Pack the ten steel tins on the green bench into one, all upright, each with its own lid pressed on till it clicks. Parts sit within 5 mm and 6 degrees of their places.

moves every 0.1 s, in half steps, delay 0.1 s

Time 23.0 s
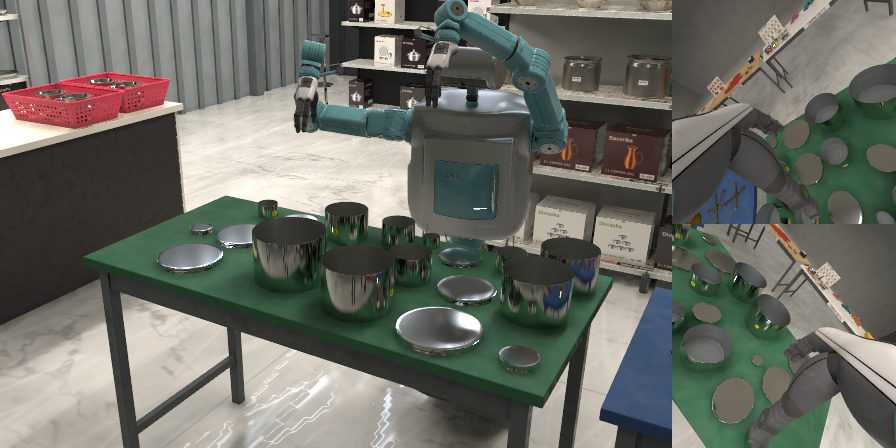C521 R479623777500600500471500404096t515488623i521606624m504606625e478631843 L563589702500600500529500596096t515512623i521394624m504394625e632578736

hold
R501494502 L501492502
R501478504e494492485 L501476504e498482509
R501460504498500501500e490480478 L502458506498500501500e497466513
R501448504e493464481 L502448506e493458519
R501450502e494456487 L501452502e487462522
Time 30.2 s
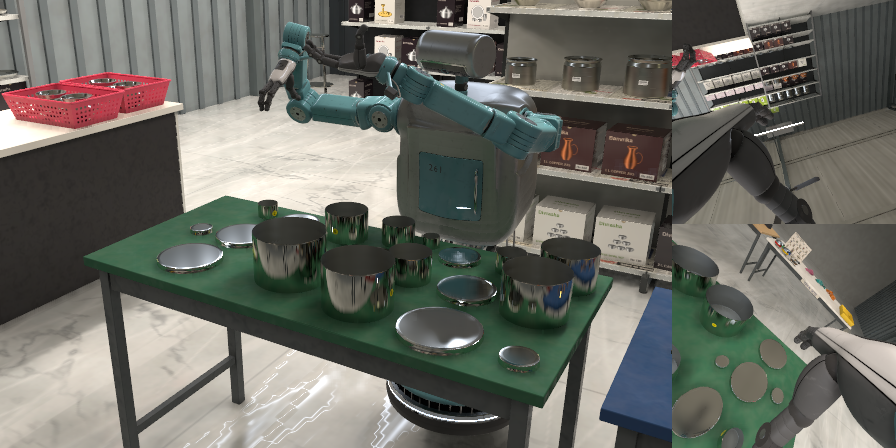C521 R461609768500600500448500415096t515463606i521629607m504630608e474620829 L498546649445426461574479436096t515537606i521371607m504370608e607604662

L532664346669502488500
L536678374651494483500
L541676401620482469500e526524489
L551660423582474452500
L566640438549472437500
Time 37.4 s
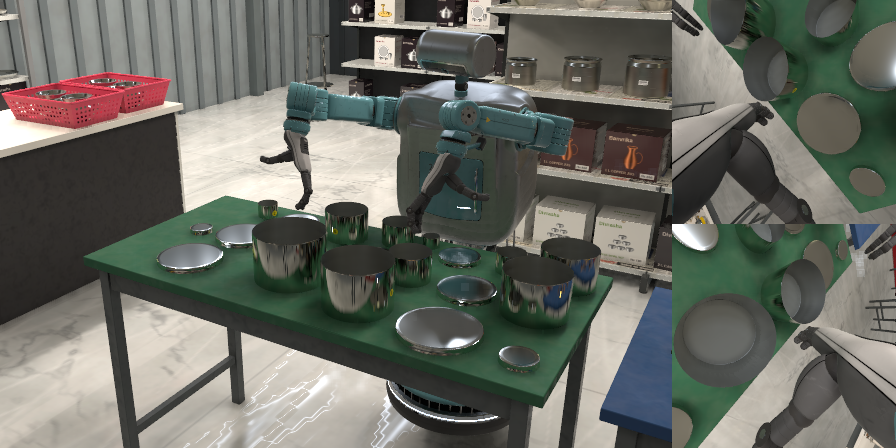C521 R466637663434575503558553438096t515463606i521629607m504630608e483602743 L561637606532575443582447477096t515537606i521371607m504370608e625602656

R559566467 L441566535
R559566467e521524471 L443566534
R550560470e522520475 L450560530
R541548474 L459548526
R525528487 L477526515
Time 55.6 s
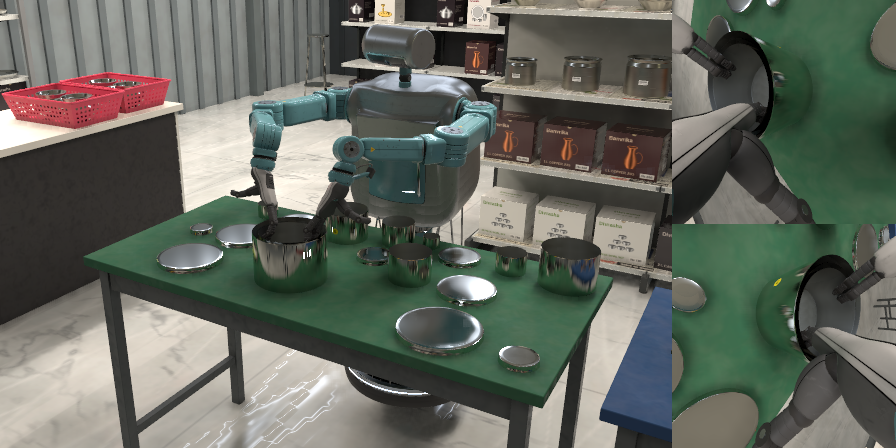C521 R441667694435576502559552438096t515463606i521629607m504630608e449617776 L503667656531576443582448475096t515537606i521371607m504370608e573620697

R489506505i500497502 L509508493
R491514505 L509514493i500504502m500507503
R496514501m499493503 L503514497
R503506497 L496506501
R509498495 L490498507
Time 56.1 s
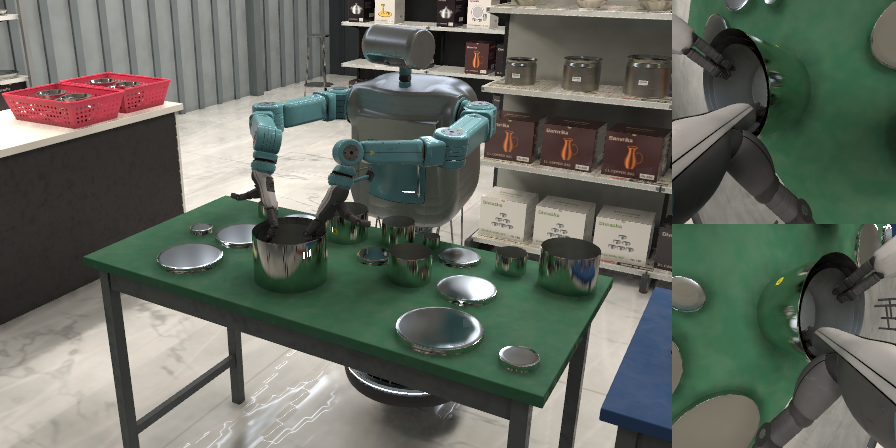C521 R441669694435576502559552438096t515463606i521629607m504629608e449618776 L503669656531576443582448475096t515537606i521372608m504371609e573621697

R514496492 L486496510m499504503
R512492492i500502500m500497502 L488492508i500499500m499502502
R507488496i500503498m500502500 L493488504i500497498m500497499
R502472499m501506498 L498470501i500496498m500495497
R500452500m501506497 L500452500m501495497e496468501
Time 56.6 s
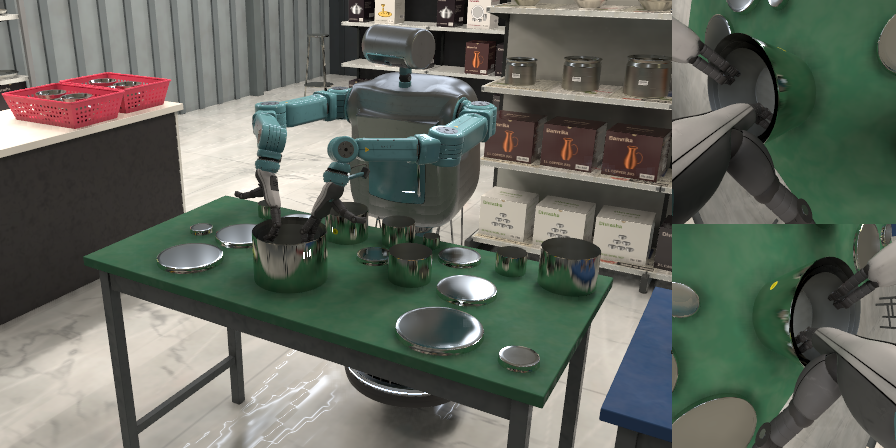C521 R443667693435576503558553438096t515463606i521629608m503625611e451618774 L500667657532575443582447476096t515537606i521372608m504374611e570620698

R498440501 L502442499
R499442502 L502444499m500498499
R496452501 L504452499
R496460501 L503458497
R498472501 L503472497
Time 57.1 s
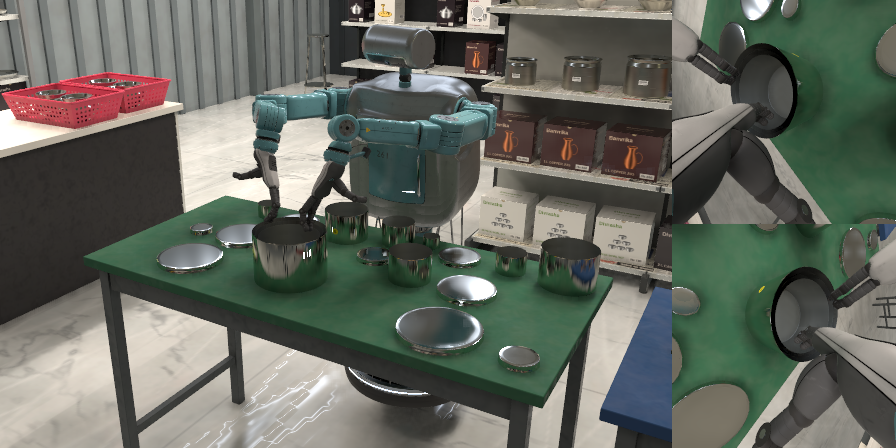C521 R443653693435576503558553438096t515463606i521629607m504630608e452611774 L501653657532575443582447476096t515537606i521370607m504370608e570612699

R500488500 L500488500
hold
hold
hold
B499502504
B498507514
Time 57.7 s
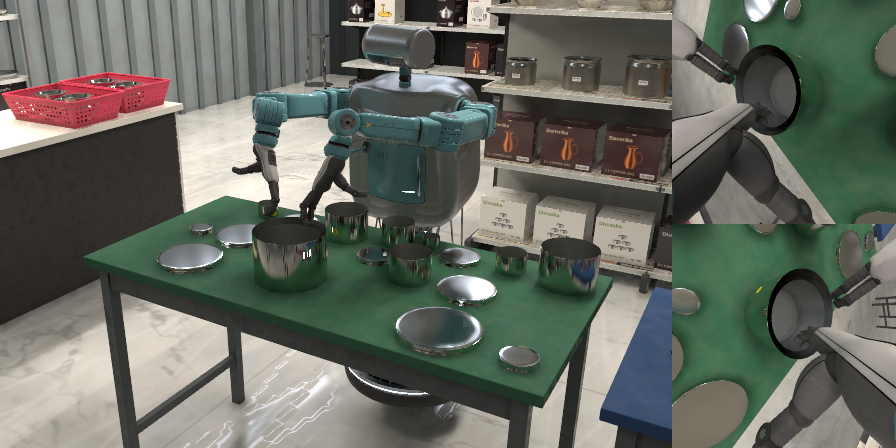C521 R443651693435576503558553438096t515463606i521629607m504630608e453610774 L501651657532575443582447476096t515537606i521370607m504370608e570611699

B496512526
B493517538
B491522548
B489526557
B487530565
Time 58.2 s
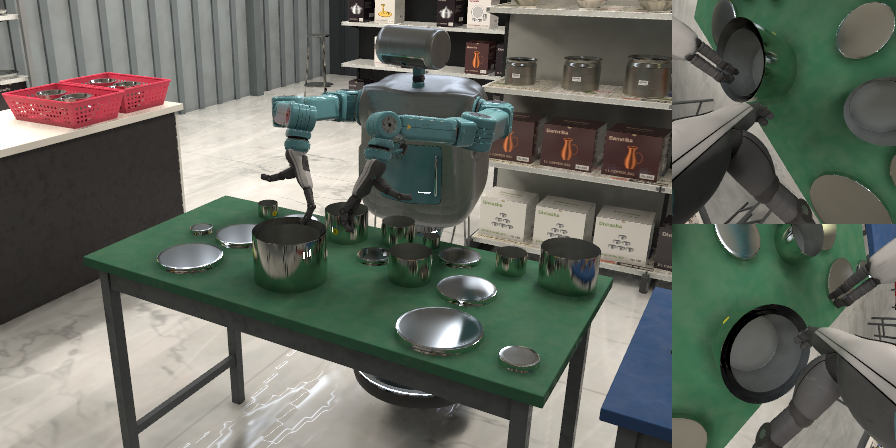C521 R469651676435576494566553446096t515463606i521629607m504630608e466610760 L532651648540575447584447488096t515537606i521370607m504370608e591611699

B486532571
B485533574
B485534576
B485534575
B486533573
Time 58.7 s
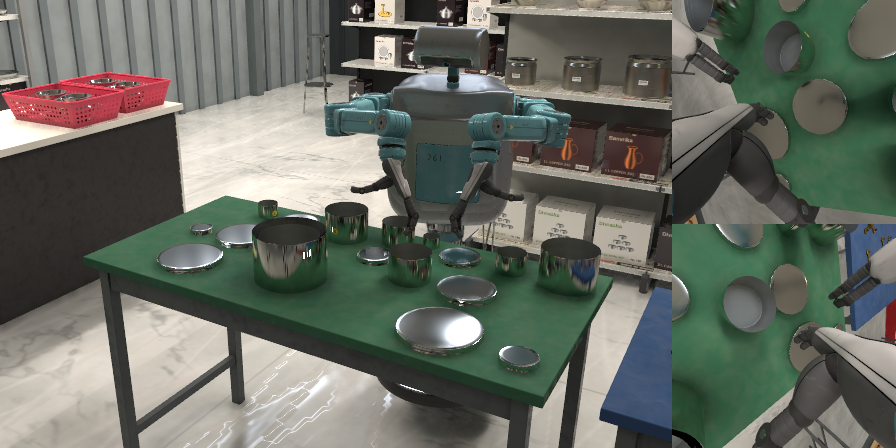C521 R532651653439576477578553466096t515463606i521629607m504630608e504610733 L600651644552575460584447511096t515537606i521370607m504370608e641611708

B487530568
B488527562
R496500501 B490524553
B492520544
B494515533
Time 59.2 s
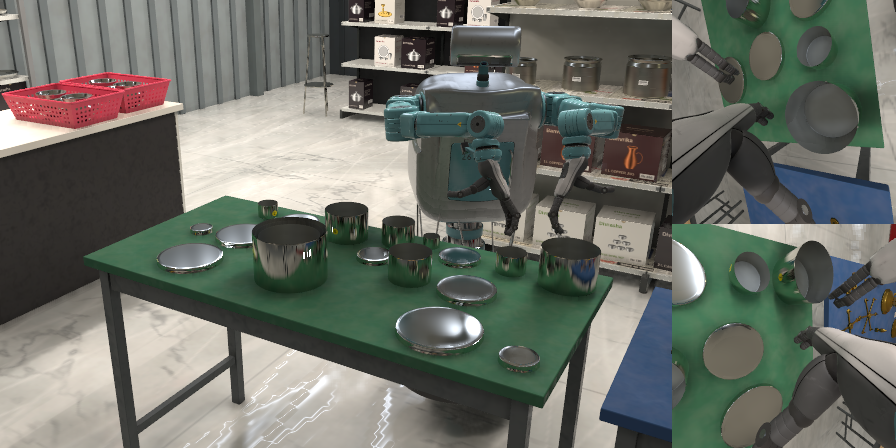C521 R588651648446575463584553486096t515463606i521629607m504630608e544610719 L656651655560576474579448531096t515537606i521370607m504370608e683611729

B496509521
B499504509
hold
hold
hold
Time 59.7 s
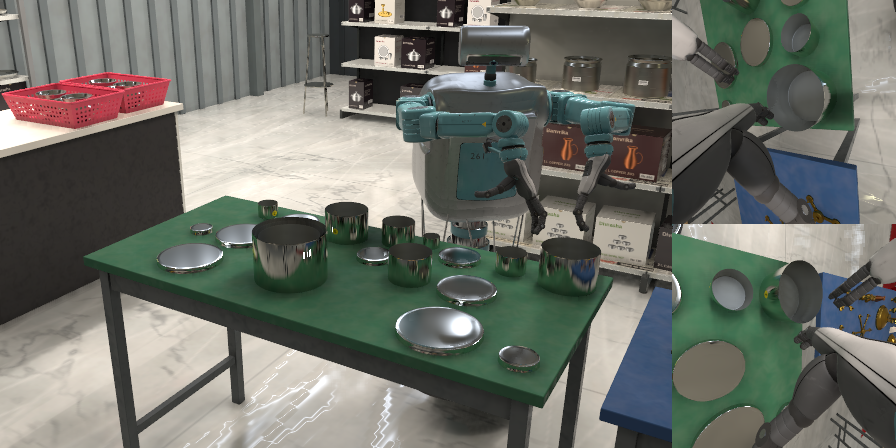C521 R600651649448575460584553490096t515463606i521629607m504630608e556610717 L668651659561575477578447535096t515537606i521370607m504370608e693611736

hold
hold
hold
R516512512 L511512511
R534524524 L523524523
R546534533 L535534528
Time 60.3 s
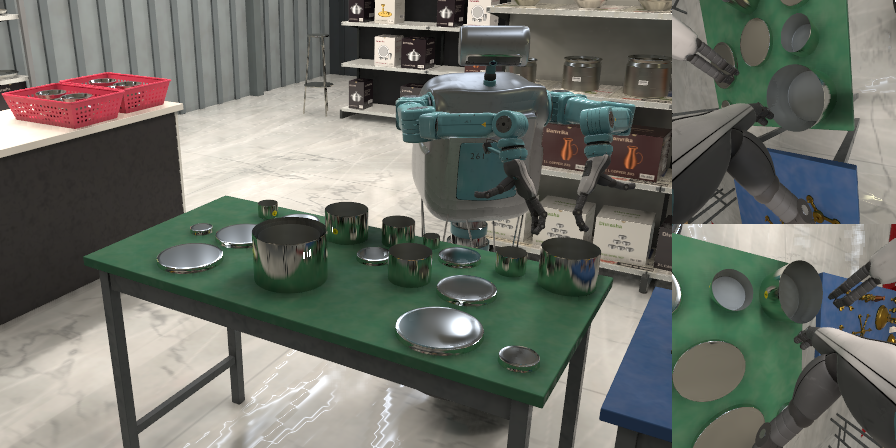C521 R601652650448576460584553490096t515463606i521629607m504630608e556610717 L669652660562575477577447535096t515537606i521370607m504370608e695611736

R549538534 L535538530
R544534531 L531534529500502500500
R536526525 L525526524
R521516515 L514516515
hold
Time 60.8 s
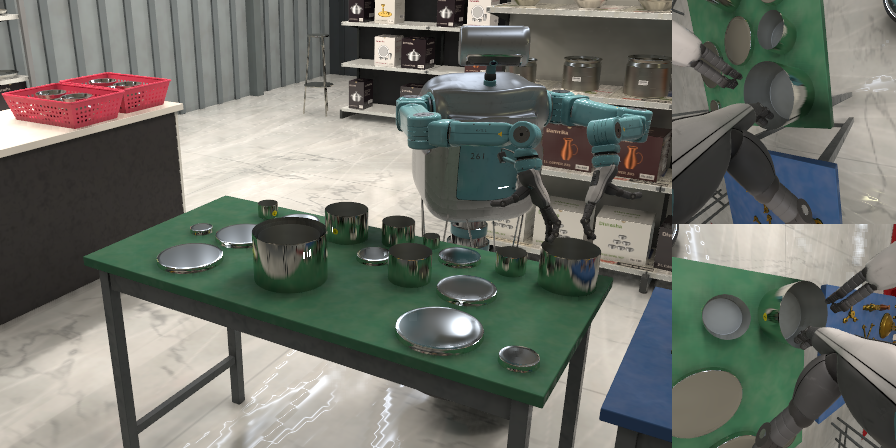C521 R612660657448575460584553490096t515463606i521629607m504630608e559614716 L676660667561575476578447534096t515537606i521370607m504370608e709617741

hold
hold
R500516500 L502516499502500499500
R500534500 L504536499
R500558500 L502558499
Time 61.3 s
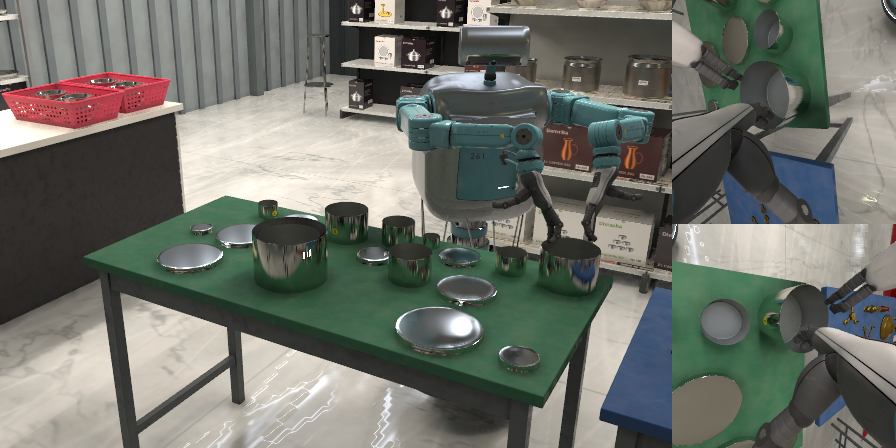C521 R614662658448576460584553490096t515463606i521629607m504630608e560615716 L678662668561575477578447534096t515537606i521370607m504370608e709618741

R499566498 L502566499
R493546498e492518500 L509546502
R485516498e485502500 L515516502
R479502498 L519500503
R481496497 L518496503
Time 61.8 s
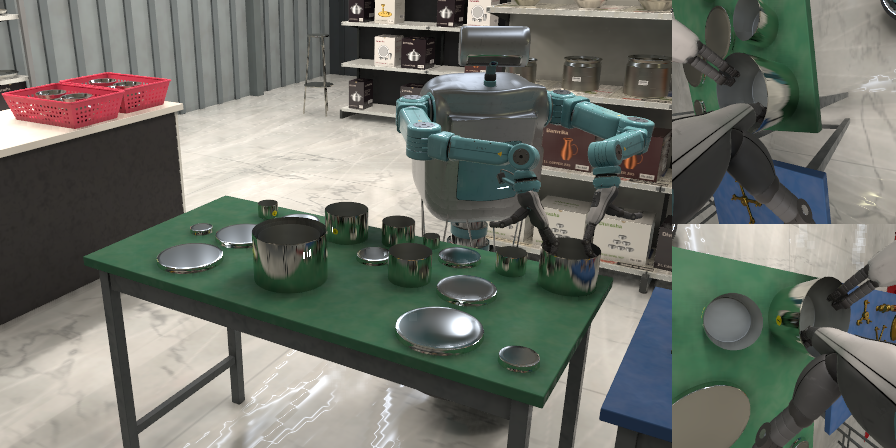C521 R612674658448575460584553490096t515463606i521629607m504630608e558621716 L680674668562575477578447534096t515537606i521370607m504369608e711624742

R481476493 L510478497m500502501
R478452489 L500452492i500503502m500504502e492468494
R473428487i499496503m499495503 L490428488i500504503m500505503
R470416481m499494503 L486414485i500505503m500506503
R467410478i500495504 L484410481i500505503
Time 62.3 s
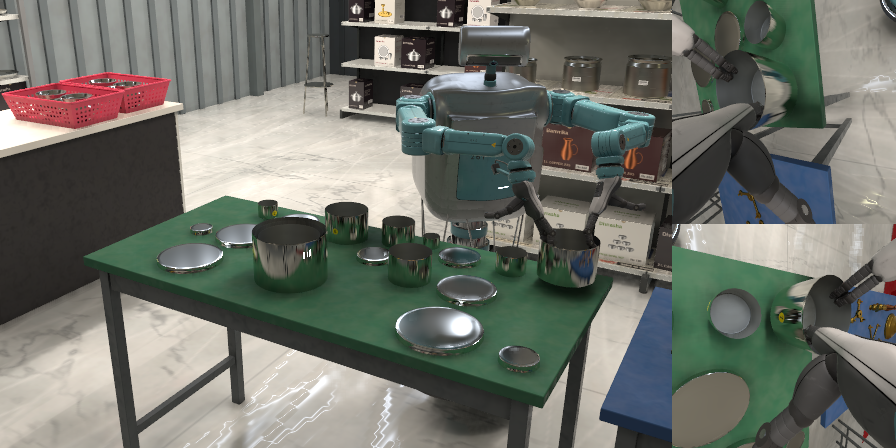C521 R609665657449576460585552491096t515463606i521633604m505634606e555617716 L679665667561576476578448533096t515537606i521367605m504366606e710619741

R465410479i500494505m499493504 L482410480i500506504m500507504
R465408479m499492504e504452505 L482410480i500506504m500507504
R465410479i500494505e505448509 L483412482m500508504
R468420482i500494505m500492504 L487420485i500507505
R471436485i500493505 L490434486m499509505
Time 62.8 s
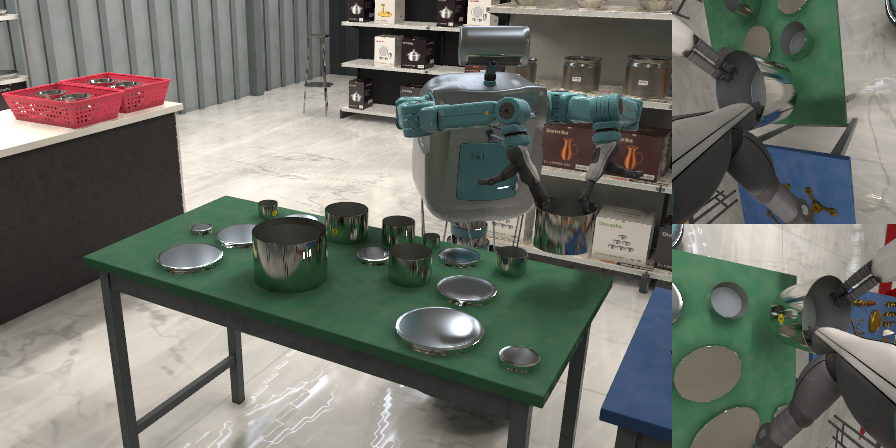C521 R603644652449576460585552491096t515463606i521632606m504633607e556605717 L673644662560576476579448533096t515537606i521368605m504367606e698607738

R480462489m500491505 L500462492i500507505
R486484494 Li500507505m499509505
Ri500493505
Ri500493504m500491504 Li500507505m500509505
Lm500509505
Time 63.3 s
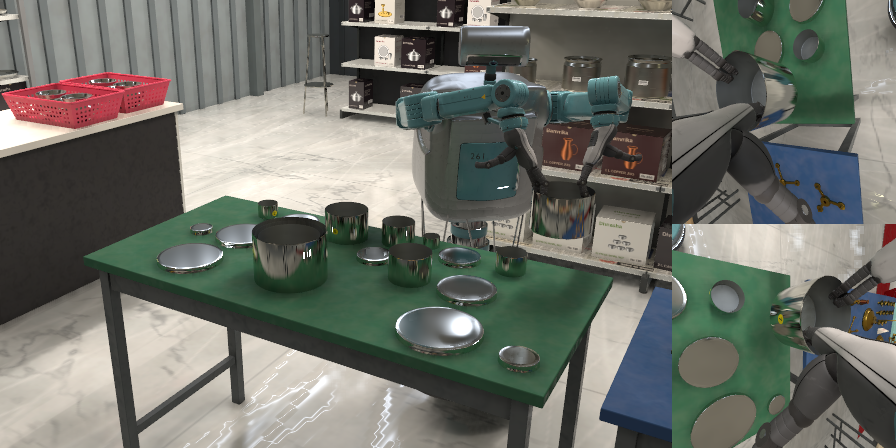C521 R600633650450576460585552491096t515463606i521631607m504632607e558601718 L669633660560576476579448533096t515537606i521369606m504368607e691602737

Ri500492504m500491505 Li500508505m500510505 B501498496
Rm500491505 L512500499 B502494488
Rm500490505 B504489476
L508500500501496496500 B505483464
Lm499510505 B507477453
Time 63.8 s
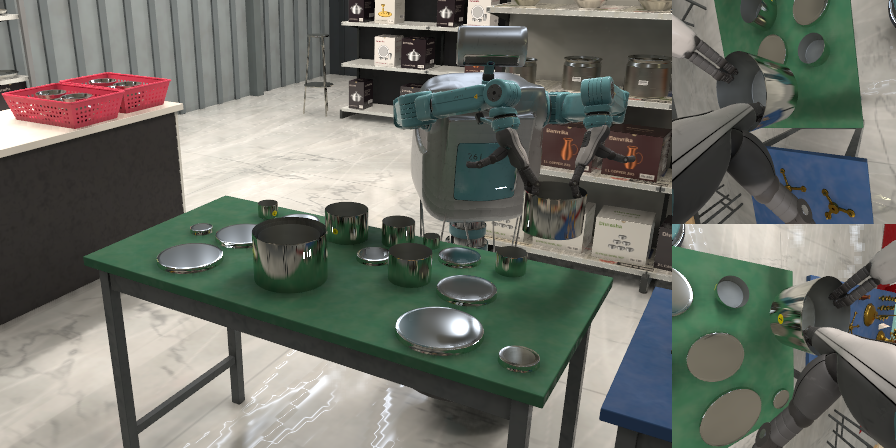C521 R592633650448576461585552488096t515463606i521630606m504631608e552601719 L661633657559576474580448530096t515537606i521370607m504369608e685602733

L510500499i499507504 B508473443
Ri500493505 B509470436
Rm499490504 B510467430
Li500507504 B510465426
B510464425
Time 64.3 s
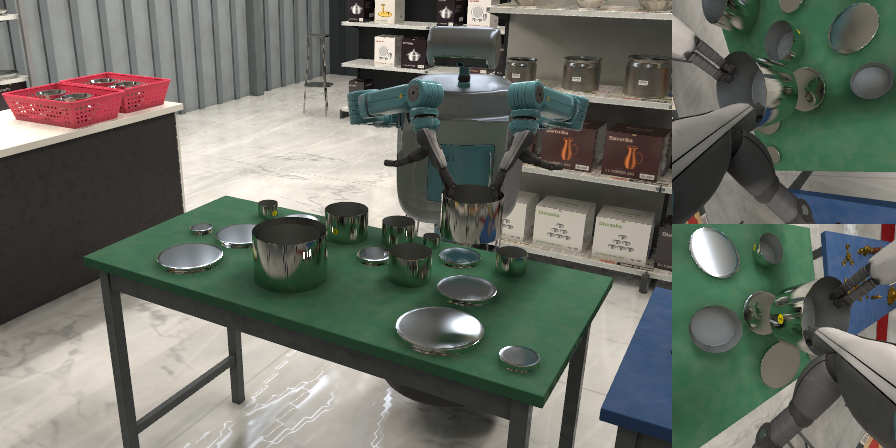C521 R539633653441576474580552470096t515463606i521630607m504631608e515601730 L608633645552576462585448512096t515537606i521370607m504369608e648602714

R486500502i501493505 Lm500510504 B510464425
B510465427
B510467431
B509470437
Lm500510505 B507474445
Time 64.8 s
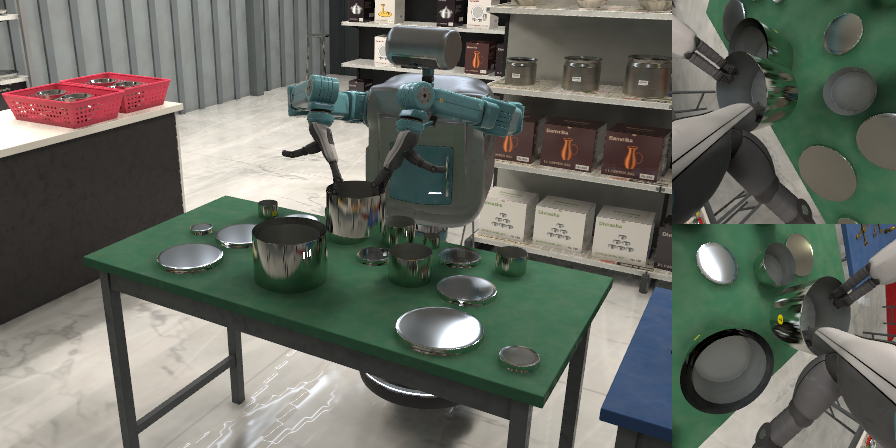C521 R475633674436577491569551449096t515463606i521630607m504631608e474601754 L539633647539576449585448488096t515537606i521371607m504370608e597602702

B506479455
Ri500493504 Li501506504 B505484466
B504490477
B502495489
Lm500510505
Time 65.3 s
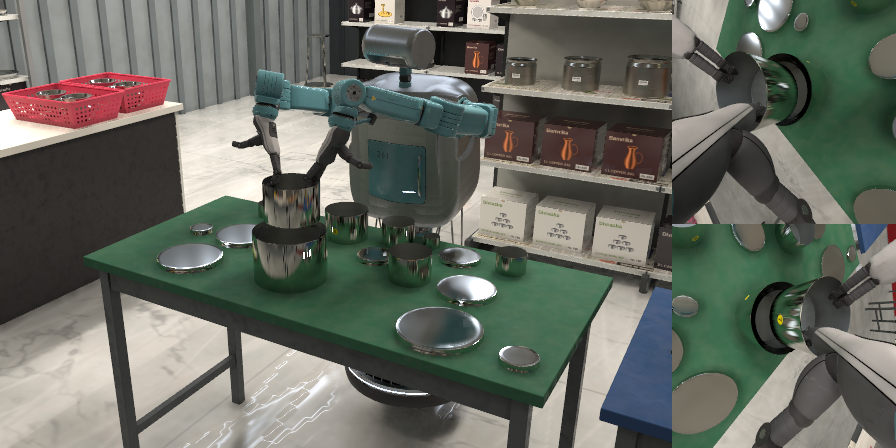C521 R444633693436577501560551439096t515463606i521630607m504630608e455601773 L503633656531576443582448475096t515537606i521371607m504370608e568602702

hold
Rm500490505
hold
hold
Li500506505
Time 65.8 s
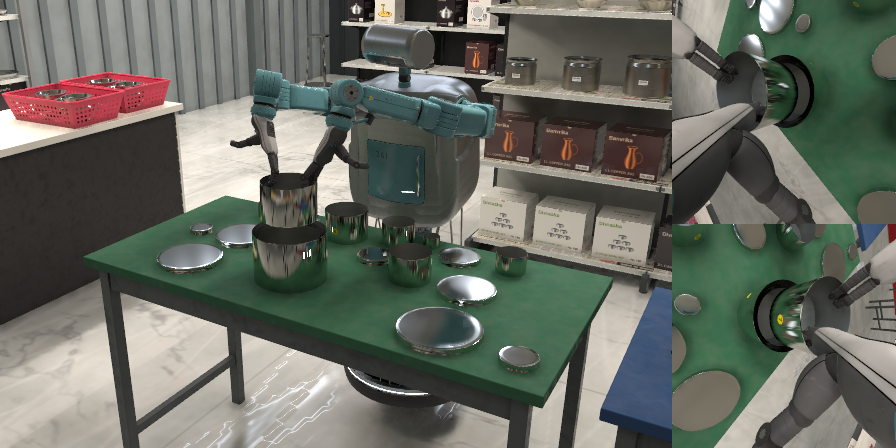C521 R443633694436576502560551438096t515463606i521629607m504630608e455601773 L502633657530576443581448474096t515537606i522370607m504369608e568602701

Ri501494504
Li499506504
hold
hold
R494532502501502502500 L505532496499498498500
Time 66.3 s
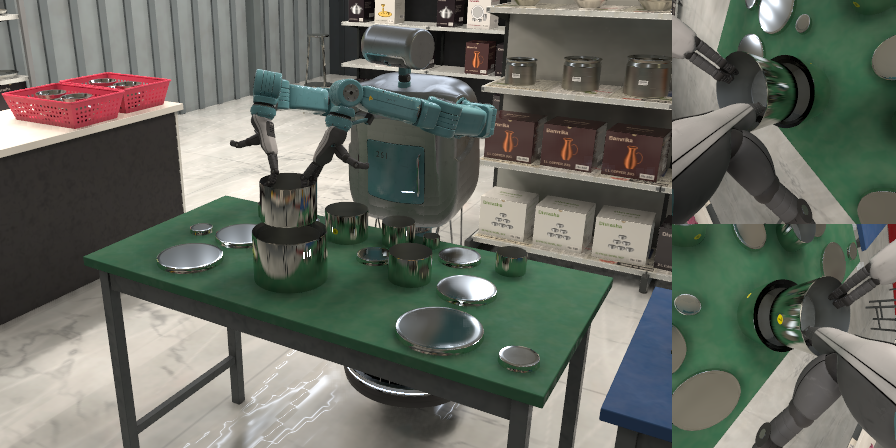C521 R443633694436576502559551438096t515463606i522630607m504630608e455601773 L501633657530576443581448474096t515537606i521370607m504369608e567602701

R488566501501502504500i500494504 L510564491498496499500
R484590502i500495503m499491504 L511588489
R487594504503504503500 L509594489
R489598505 L509598493i500505503
R489596505i500495503e489542505 L509596493
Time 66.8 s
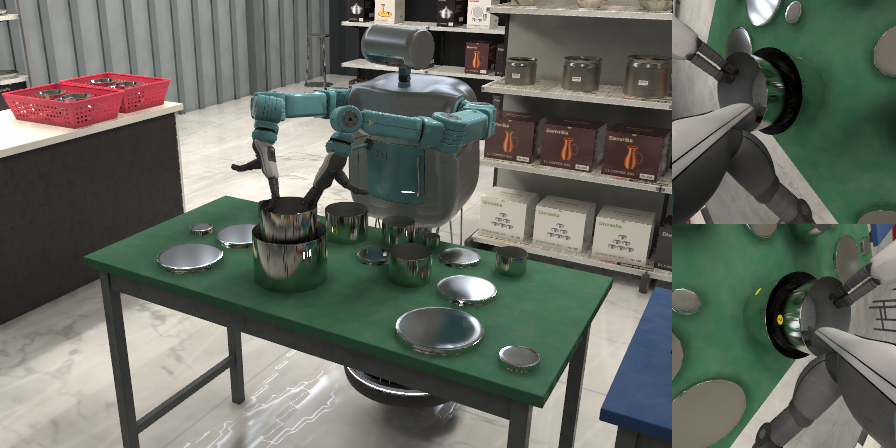C521 R443651693435576502559552438096t515463606i521629608m504630609e451609774 L501651657530576443582449474096t515537606i521371608m504370609e571611698

R489588505 L509588493i500504503m500509504
R491574505i500496502m499492503 L509574493e505530496
R491546505 L509546493i500504502
R491518505 Lm500509503
Lm500508503
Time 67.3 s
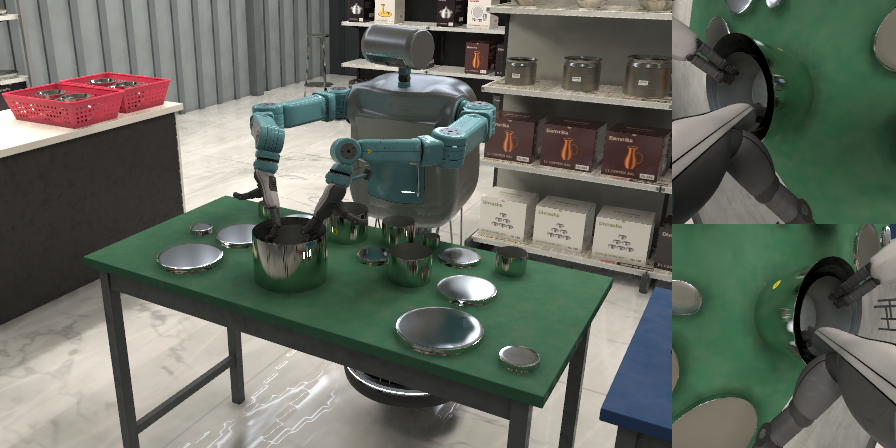C521 R443669693435576502559552438096t515463606i521629607m504630608e450619775 L501669657530576443582448475096t515537606i521371608m504370609e572620697

Ri500497502 Li500503502
Rm499493503
R491506505 L509506493
R491514505 L509514493i500502501m499507503
R494514502i500497502 L505514496
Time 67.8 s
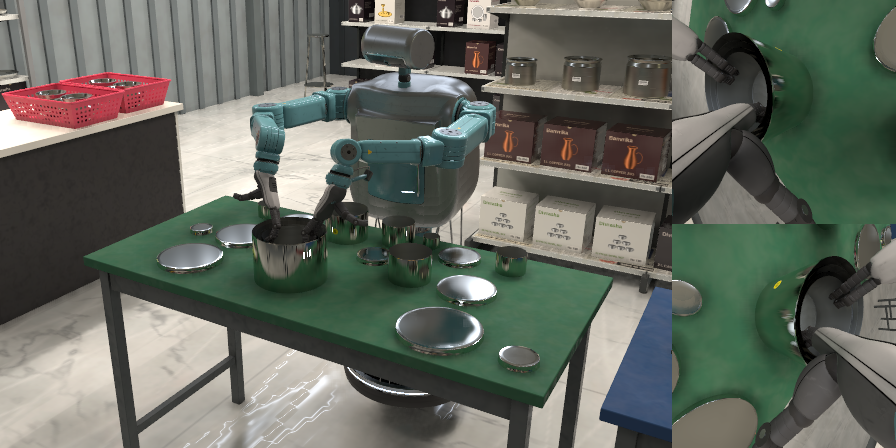C521 R443670693435576502559552438096t515463606i521629607m504630608e450619775 L501670657530576443582448475096t515537606i521371608m504371608e572621697

R501506498i500498502 L498506501
R509498495m500494503 L491498505m500506503
R514496492 L486496508i500501501
R512492492i500502499 L486492508i500498499m500503502
R507488496m500502500 L493488504m500498499
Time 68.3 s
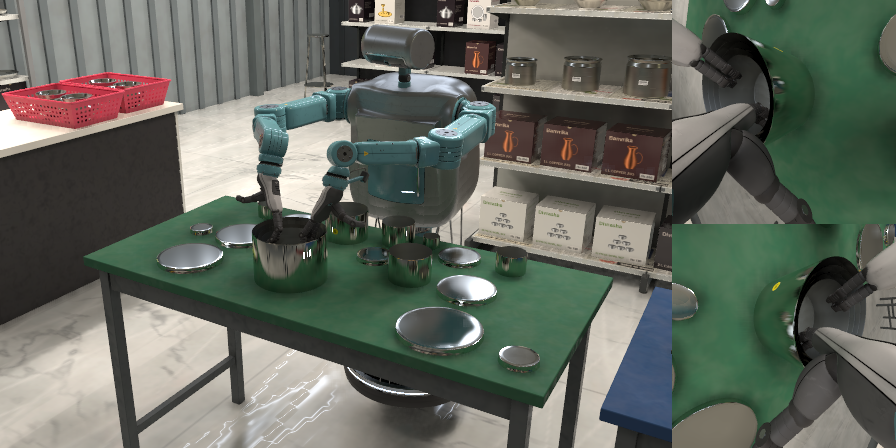C521 R445671692434575503558553438096t515463606i521627609m504624611e451620773 L499670658532576443582447476096t515537606i521373608m504376611e570622698

R502472499i500502498m500505498 L498474501i500498499m500494498
R502454499m500506497 L498454501m500494497
R500440500 L501440502
R498436501 L504436499
R497442503 L505442496
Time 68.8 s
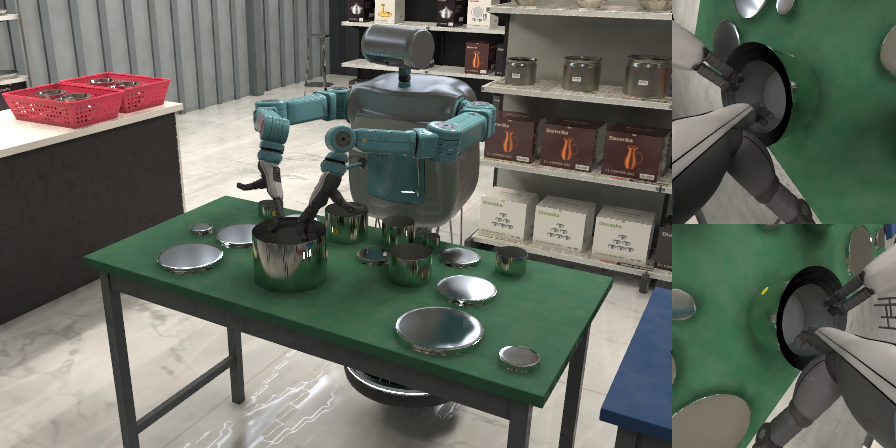C521 R445660692434575503558553438096t515463606i521629607m504630608e452616773 L499660659532575442582447476096t515537606i521370607m504370608e569617698

R495450504 L503450497
R496466501 L502466499
hold
L500498500
hold
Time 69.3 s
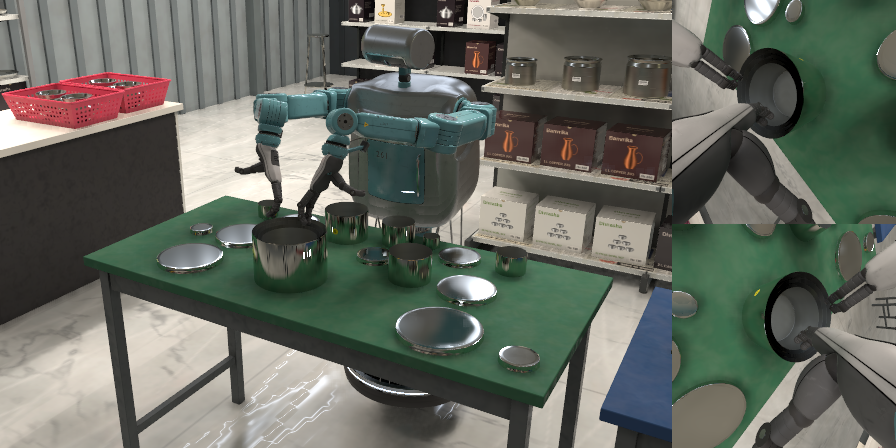C521 R445651692434575503558553438096t515463606i521629607m504630608e453610772 L499651658532576443582447476096t515537606i521370607m504370608e569612699

hold
B495500500
B483500500
B467500501
B454500501
B448500501
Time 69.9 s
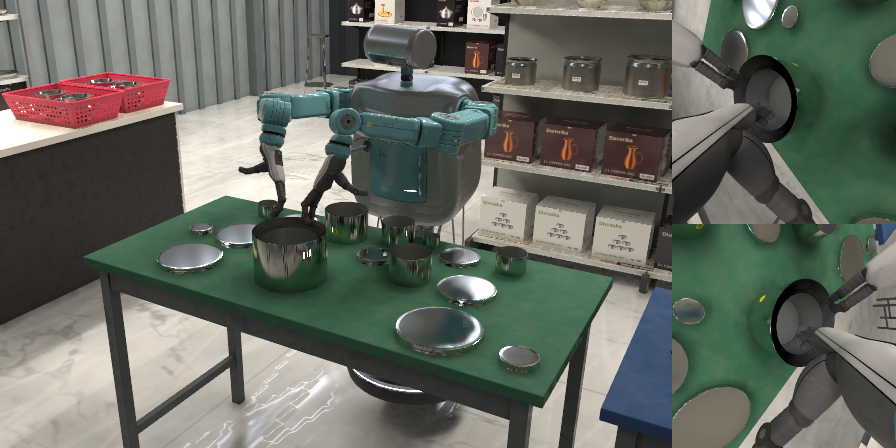C521 R448651697435576503558553438096t515463606i521629607m504630608e457611778 L503651664532576443581447476096t515537606i521370607m504370608e572612705

B450501501
B457501501
B470500501
B486500500
hold
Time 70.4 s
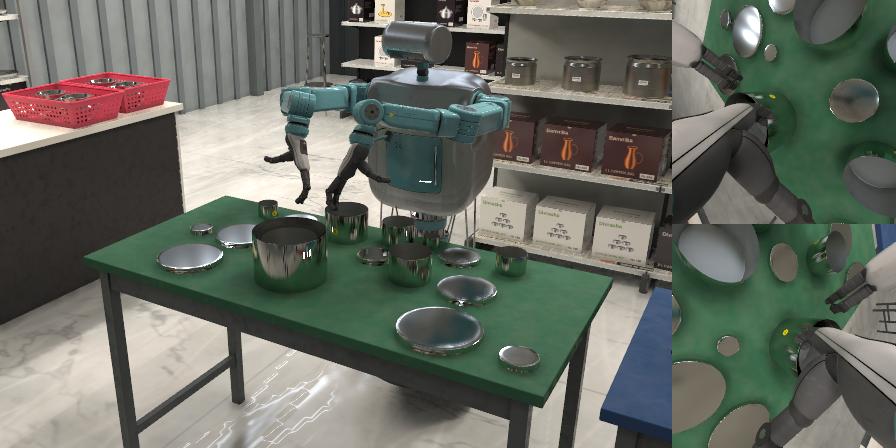C521 R463650719434575503558553438096t515463606i521629607m504630608e470611799 L518650685532575443582447476096t515537606i521370607m504370608e586612726

hold
hold
hold
R501498502
hold
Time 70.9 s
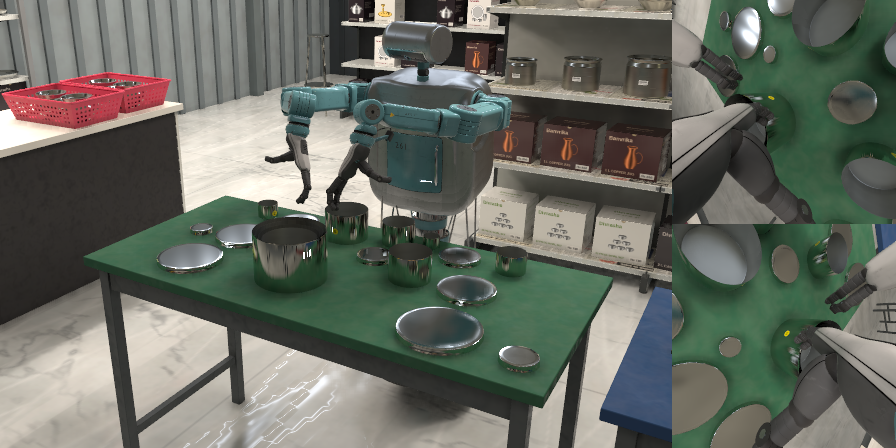C521 R462651719434575503558553438096t515463606i521629607m504630608e470611799 L517651685532575443582447476096t515537606i521370607m504370608e586612726

hold
hold
R514508529 L512508530
R529518558 L525518560
R538524579 L535524582
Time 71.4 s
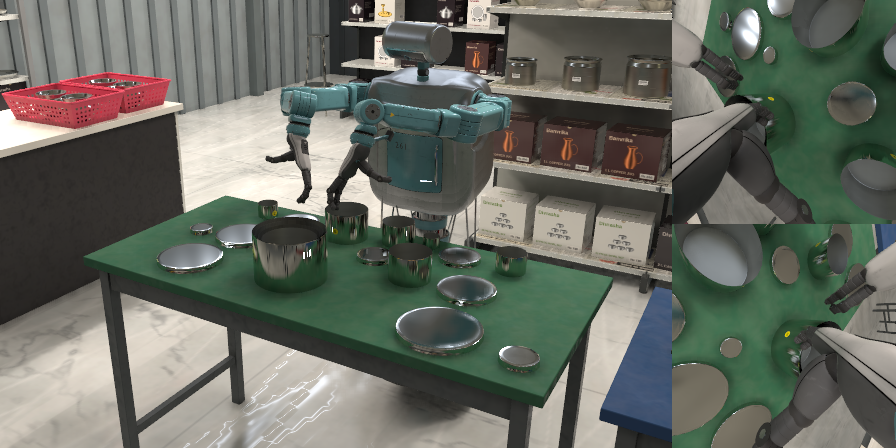C521 R463651719434575503558553438096t515463606i521629607m504630608e468611801 L517651686532575443582447476096t515537606i521370607m504370608e588612725

R542526586 L539526587
R545528589 L540528591
R545528589e464508551 L540528591e534512488
R544526590 L538526593e527508493
R543526588 L540526591
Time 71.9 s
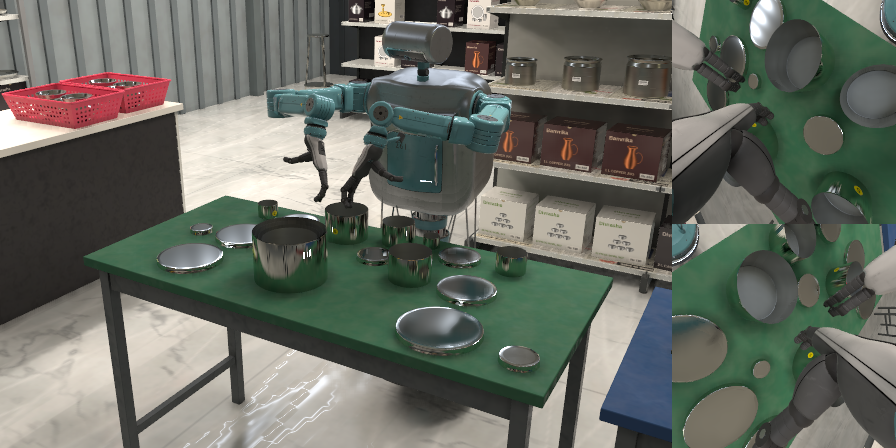C521 R474658743434575502558553438096t515463606i521629607m504630608e456615816 L528658710531575442582448476096t515537606i521370607m504370608e601617720

R538524579 L535524580
R532520564 L528520565
R519512538 L516512537
L506504513
hold
